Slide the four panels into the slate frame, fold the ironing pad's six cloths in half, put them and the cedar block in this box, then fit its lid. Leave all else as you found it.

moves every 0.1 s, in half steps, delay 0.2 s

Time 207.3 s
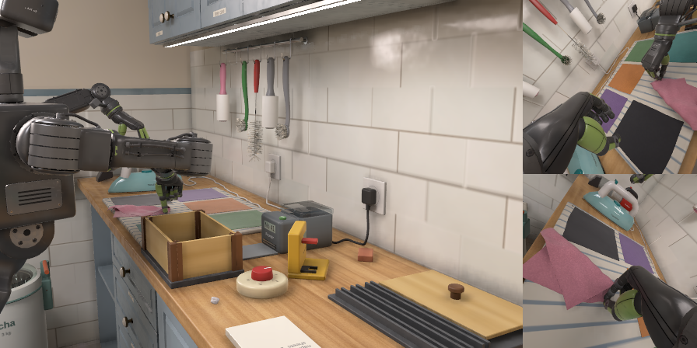C510 R422593637500600505496495600000t514543622i517552624m507545563r490543556l478542551e458539542 L388553687505600500400505504031t515476624i521431625m504430625r488430622l472428609e307526644

R504504497
R505504495
R511502494
R517502491
R521502491
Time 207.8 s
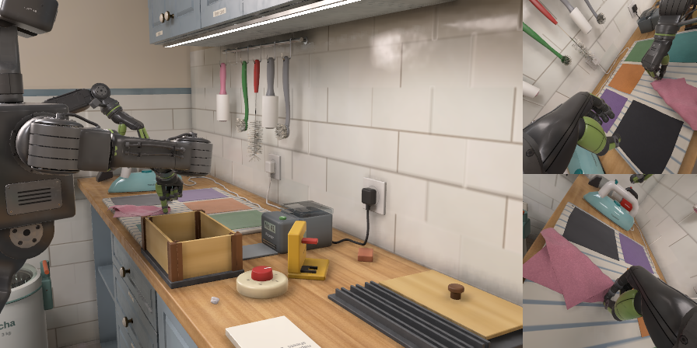C510 R424593637500600505496495600000t514543622i517552624m507545563r490543556l478542551e458539542 L388553687505600500400505504031t515476624i521431625m504430625r488430622l472428609e307526644

R525502490
R526502488
R526502488
R524502488
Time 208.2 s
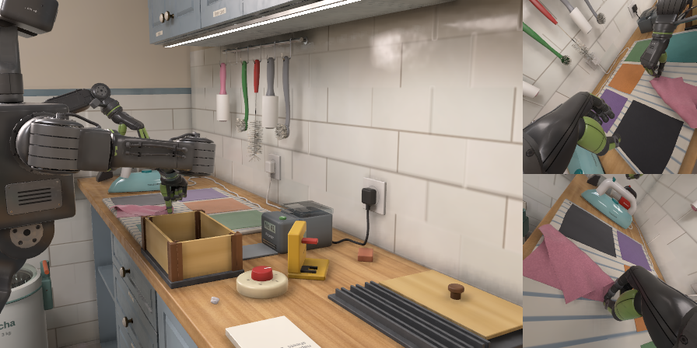C510 R428593636500600505496495600000t514543622i517552624m507545563r490543556l478542551e461539539 L388553687505600500400505504031t515476624i521431625m504430625r488430622l472428609e307526644

R527502490
R527504490
R526502488
R526502488
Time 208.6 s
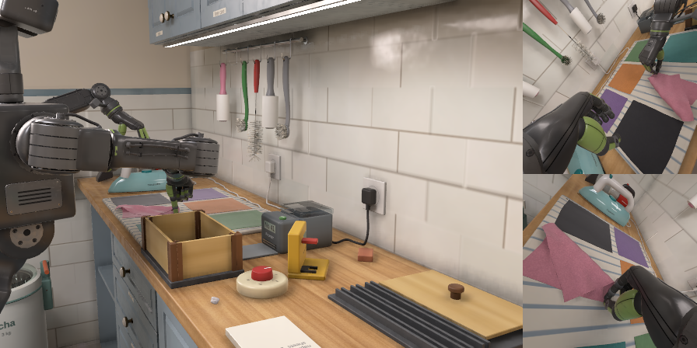C510 R432593634500600505496495600000t514543622i517552624m507545563r490543556l478542551e463539537 L388553687505600500400505504031t515476624i521431625m504430625r488430622l472428609e307526644

R526502488
R526502488
R526502488
R525502490
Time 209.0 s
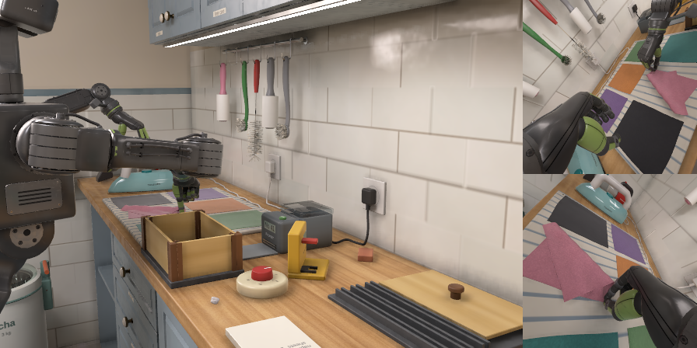C510 R438593633500600505497495600000t514543622i517552624m507545563r490543556l478542551e465539534 L388553687505600500400505504031t515476624i521431625m504430625r488430622l472428609e307526644

R523502490
R519502491
R513502492
hold
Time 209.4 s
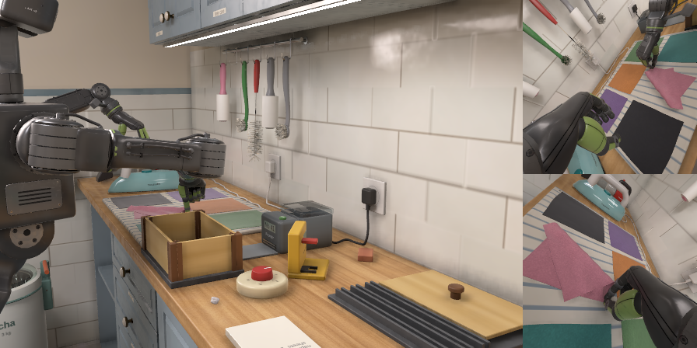C510 R442593631500600505496495600000t514543622i517552624m507545563r490543556l478542551e467539532 L388553687505600500400505504031t515476624i521431625m504430625r488430622l472428609e307526644

R505502495
hold
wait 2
L504502489t500489500i500511500m500511500r500512500l500512500
L509506478
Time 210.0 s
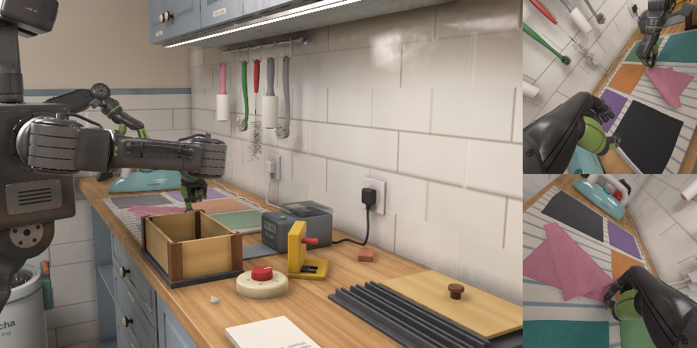C510 R442593631500600505496495600000t514543622i517552624m507545563r490543556l478542551e467539532 L388553687505600500400505504031t515476624i521431625m504430625r488430622l472428609e307526644

L515510465500502500500t500492500i500508500m500507500r500505499l501505500
L519514454500504500500t501494499i500504499r500503499l500503500
L525520441502504500500t500498500i500502500m500503500r500502500l500502500
L530524432500504502500t500495498i500504499m500502499
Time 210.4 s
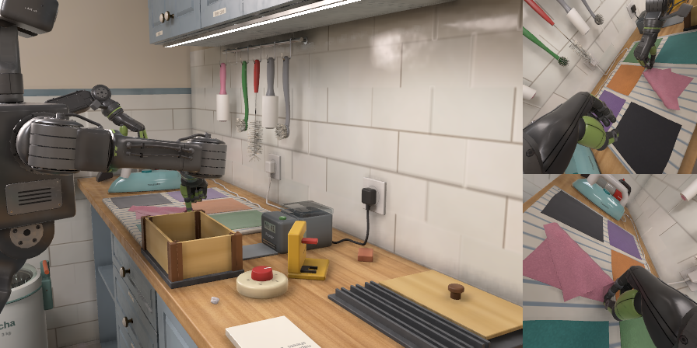C510 R443593631500600505496495600000t514543622i517552624m507545563r490543556l478542551e467539532 L391556681505600500400505506009t515465624i521441625m504440625r487440621l473438609e305528643

L531526430500504502500t501485494i499509497m500505498
L531526430500506500500t500498500i500501500m500501500
L529526431t501493498i500503499m500502500
L531526430500504500500t500500501i500501500m500499501
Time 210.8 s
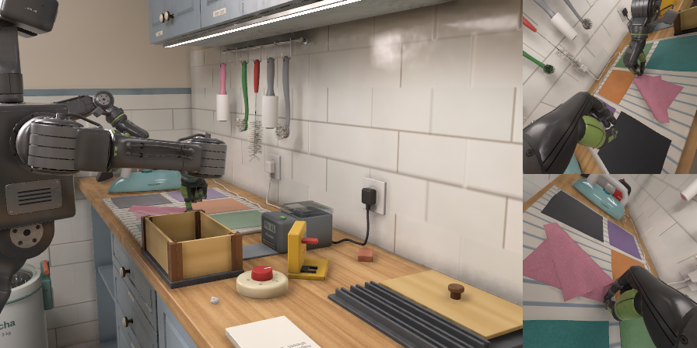C510 R443593631500600505496495600000t514543622i517552624m507545563r490543556l478542551e467539532 L396561668504600500400504508000t515457621i520446624m504444624r488443622l472440609e304529642

L531526430500506500500t500502501i500501500
L532526432t500507502i500498501m500499501
L532530436500504500500
L535534438e521506507
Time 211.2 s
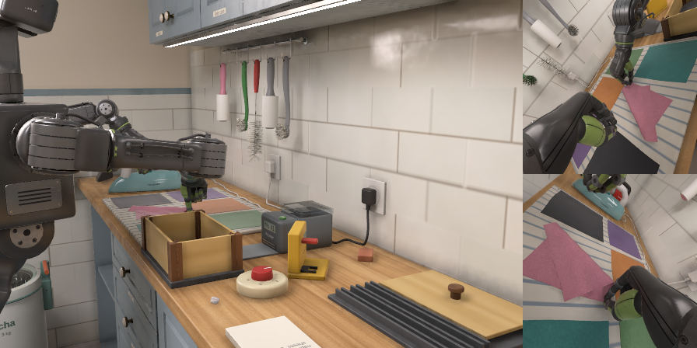C510 R443593631500600505496495600000t514543622i517552624m507545563r490543556l478542551e467539532 L403567653504600500401504512000t515459623i521446625m504444625r488443622l472440609e305531643

L535540442i500499500
L538542447
L537546452
L533548454
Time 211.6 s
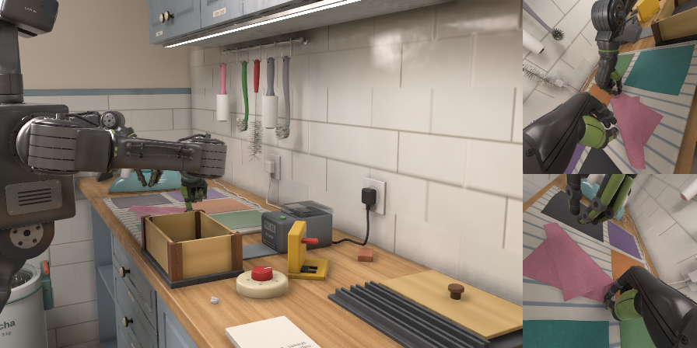C510 R443593631500600505496495600000t514543622i517552624m507545563r490543556l478542551e467539532 L411576641503600500401503513005t515463624i521444625m504443625r488443622l472440609e311534644

L523548468
L513546482
L505534491
L501524496
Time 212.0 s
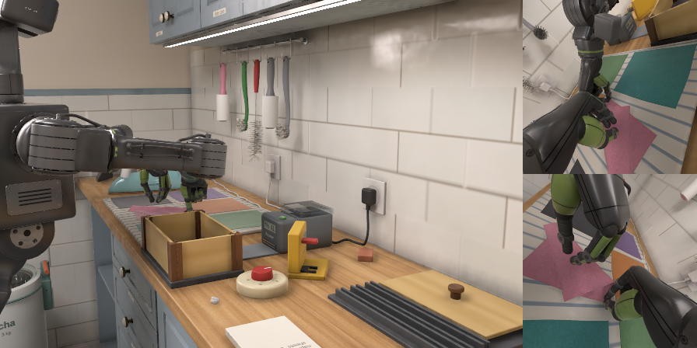C510 R443593631500600505496495600000t514543622i517552624m507545563r490543556l478542551e467539532 L417587633503600500401503513005t515463624i521443625m504443625r488443622l472440609e317538645

L500512498
hold
hold
hold
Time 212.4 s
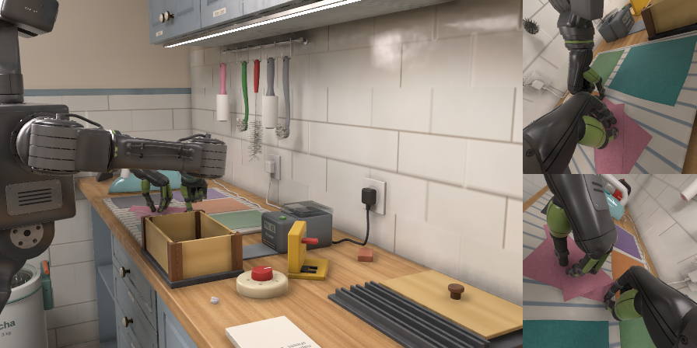C510 R443593631500600505496495600000t514543622i517552624m507545563r490543556l478542551e467539532 L417591633504600500401503513005t515463624i521443625m504443625r488443622l472440609e317540645

hold
L499500496
L499502496
L500504498
L500506498
hold
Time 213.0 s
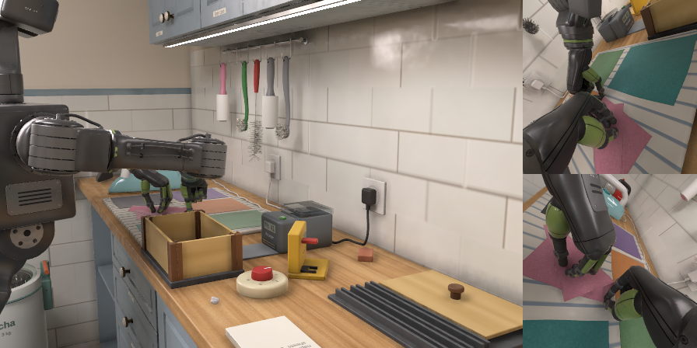C510 R443593631500600505496495600000t514543622i517552624m507545563r490543556l478542551e467539532 L417592633504600500401503513005t515463624i521443625m504443625r488443622l472440609e317540645

L501502496
L502502498
hold
L501502504
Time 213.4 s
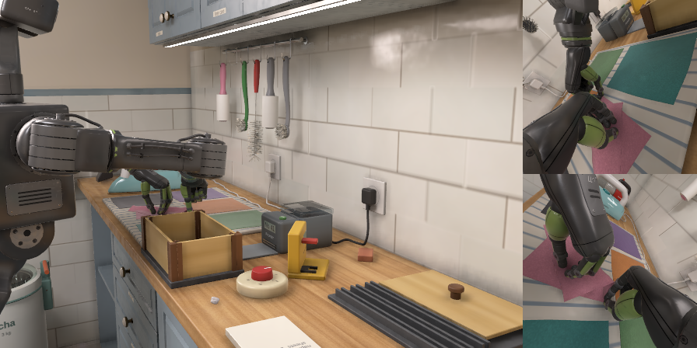C510 R443593631500600505496495600000t514543622i517552624m507545563r490543556l478542551e467539532 L417593632504600500401504513005t515464624i521444625m504443625r488443622l472440609e317540645

L504502514
L505500521t499500501
L506500523i500499501
L504502524t498500501
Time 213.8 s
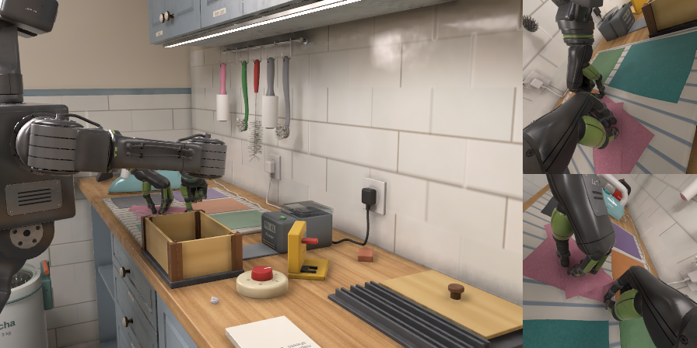C510 R443593631500600505497495600000t514543622i517552624m507545563r490543556l478542551e467539532 L418593636504600500401504513005t516463624i521444625m504443625r488443622l472440609e317541645

L504502524i501499500
L506500525
L506500525t498502500
L506500523
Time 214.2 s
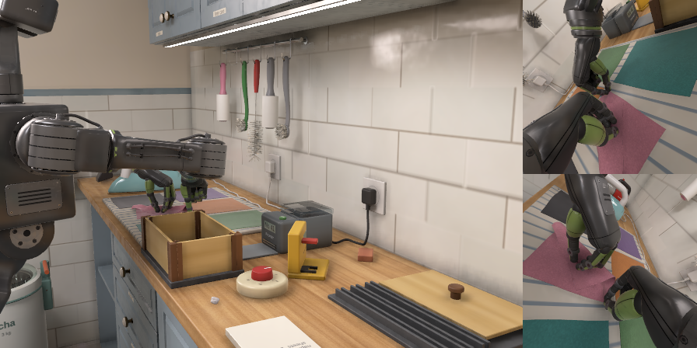C510 R443593631500600505497495600000t514543622i517552624m507545563r490543556l478542551e467539532 L419593640504600500401504513004t516462625i522443625m504443625r488443622l472440609e319541645

L506500523t498502500i499500500
L506500523
L504500524t498502500
L504500524t498502500
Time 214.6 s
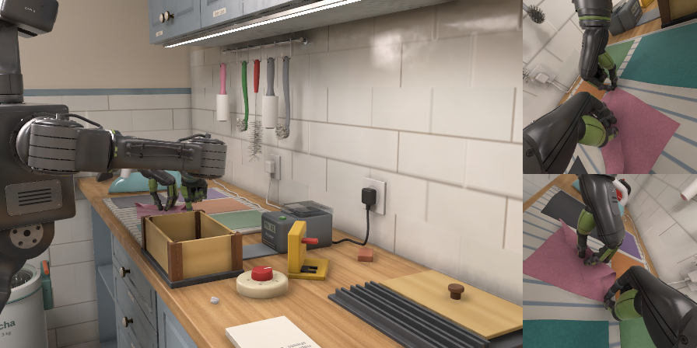C510 R443593631500600505497495600000t514543622i517552624m507545563r490543556l478542551e467539532 L421593646504600500401504513005t515463625i521443625m504443625r488443622l472440609e320541645

L506500523t498502500
L506500523
L506500523
L505500517
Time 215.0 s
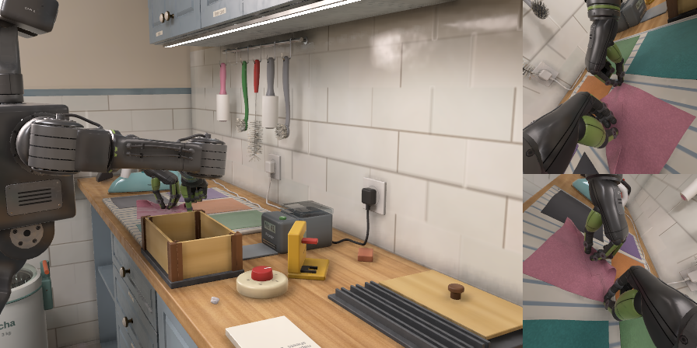C510 R443593631500600505497495600000t514543622i517552624m507545563r490543556l478542551e467539532 L422593651504600500401504513005t515463624i521443625m504443625r488443622l472440609e322541645

Li500499501
L500500502m500499500
hold
Li501499500
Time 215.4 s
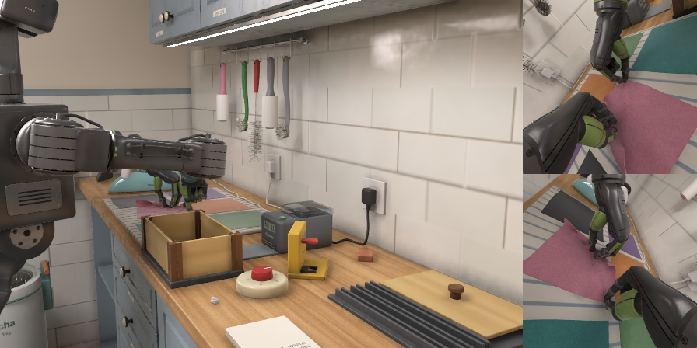C510 R443593631500600505497495600000t514543622i517552624m507545563r490543556l478542551e467539532 L422593654504600500401504513005t514463624i521444626m504443625r488443622l472440609e323542645

hold
Lt500501500
Li500498501
L501500504
L504500512
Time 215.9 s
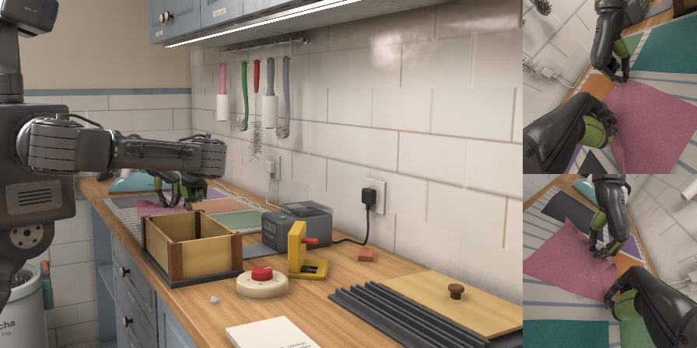C510 R443593631500600505497495600000t514543622i517552624m507545563r490543556l478542551e467539532 L422593654504600500401504513005t515463624i521444626m504443625r488443622l472440609e323542645

L507500519t500501501m499500501
L505500521i500498500
L502500514m500501500
L501500504
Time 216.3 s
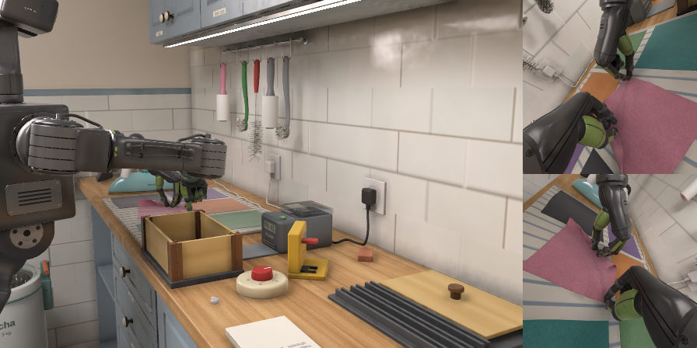C510 R443593631500600505497495600000t514543622i517552624m507545563r490543556l478542551e467539532 L423593658504600500401504513005t515463625i521443626m503443626r488443622l472440609e325542645

Lm501500499
Lt498502500
hold
Li499500500
L500500500
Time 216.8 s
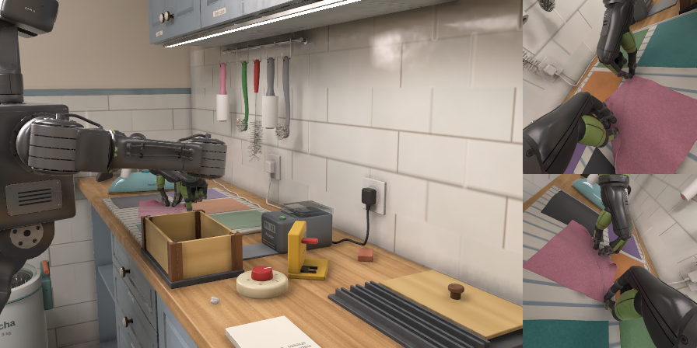C510 R443593631500600505497495600000t514543622i517552624m507545563r490543556l478542551e467539532 L423593658504600500401504513006t516463624i521442626m504443625r488443622l472440609e325542646

L503496504
L503492508t498501500
L504486515
L503478522t500499500i501501500
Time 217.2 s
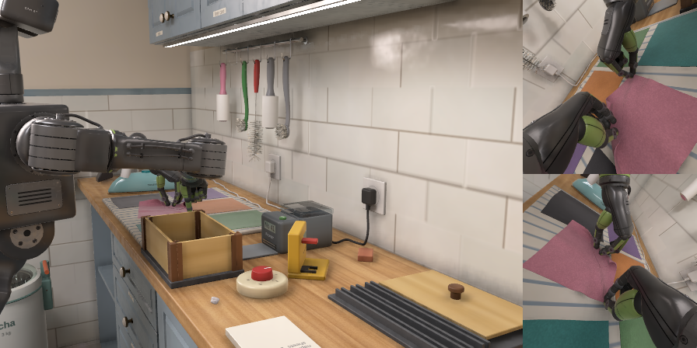C510 R443593631500600505496495600000t514543622i517552624m507545563r490543556l478542551e467539532 L424592660504600500401504513007t514464624i520442626m504443625r488443622l472440609e326542646

L502470528t501499500
L501464532
L497464531
L494462525t501505500i500495500m500495501r500495500l500495500
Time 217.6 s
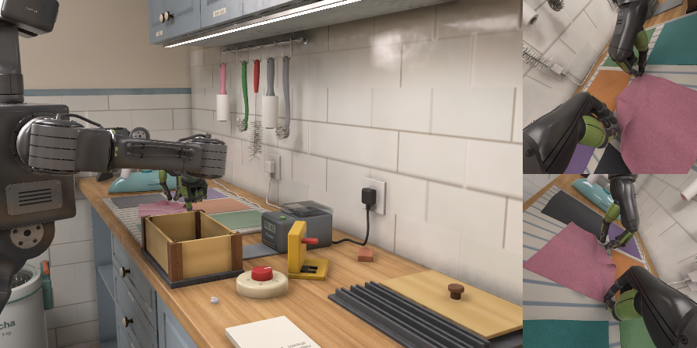C510 R443593631500600505496495600000t514543622i517552624m507545563r490543556l478542551e467539532 L424587666504600500401504513005t514464624i521443626m504443625r488443622l472440609e328540646

L486462516500498500500
L479462507500494500500t500504500r500496500
L471460498500492500500t500508500i500492500m500492500r500492500l500493500
L468462493500492500500t500504500i500496500m500496500r500496500l500497500
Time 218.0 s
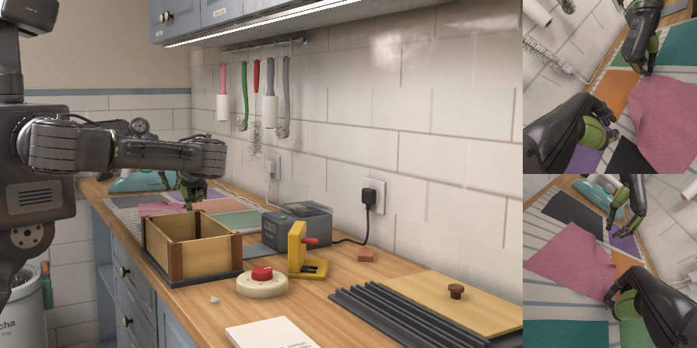C510 R443593631500600505496495600000t514543622i517552624m507545563r490543556l478542551e467539532 L421579671504600500401504511015t515468624i521439625m504438626r488438622l473436609e327537646

L470466491500492500500t500509500i500491500m500491500r500491500l500491500
L474470492500494500500t500503500i500497500m500497500r500497500l500496500
L483476493500496500500t500507500i500493500m500493500r500493500l500493500
L489484494
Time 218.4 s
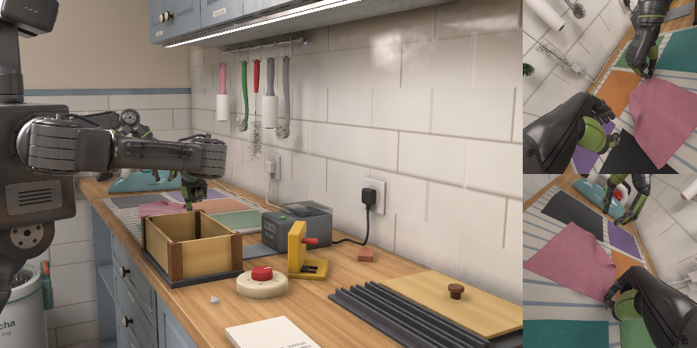C510 R443593631500600505496495600000t514543622i517552624m507545563r490543556l478542551e467539532 L415572670504600500400504506031t515476624i521430626m504430626r487429622l473427609e320535646

L493492497
L498496498
hold
L501498496500498500500
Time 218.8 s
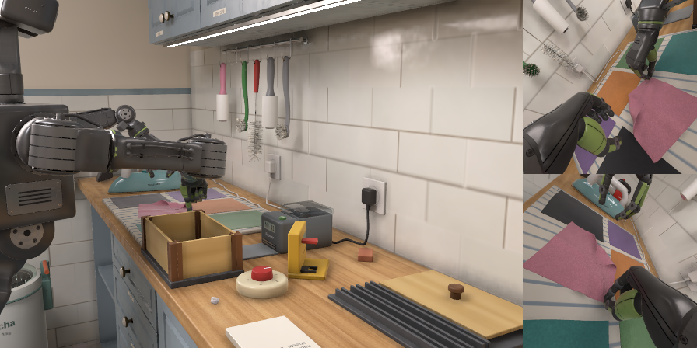C510 R443593631500600505496495600000t514543622i517552624m507545563r490543556l478542551e467539532 L413570669504600500400504505040t515480624i521426626m504425626r487425622l473423609e318534646

hold
L500498498500500500500
hold
hold
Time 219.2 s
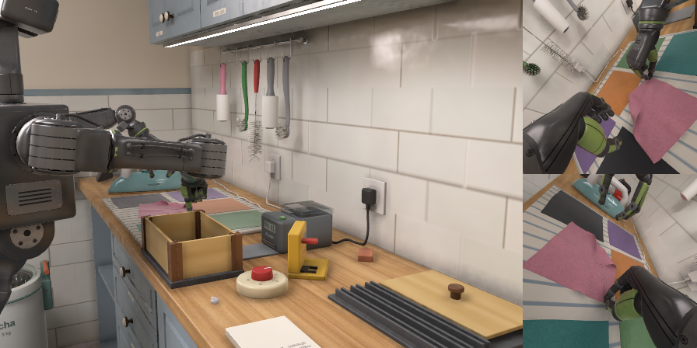C510 R443593631500600505496495600000t514543622i517552624m507545563r490543556l478542551e467539532 L413571669504600500400504504040t515481624i521426626m504425626r487425622l473423609e318534646

L503500491t500494500i500505500m500506500r500505500l500504500
L506502487500502500500t500487500i500513500m500513500r500512500l500512500
L511506482t500487500i500513500m500513500r500512500l500512500
L517510477500504500500t500489500i500512500r500512500l500512500
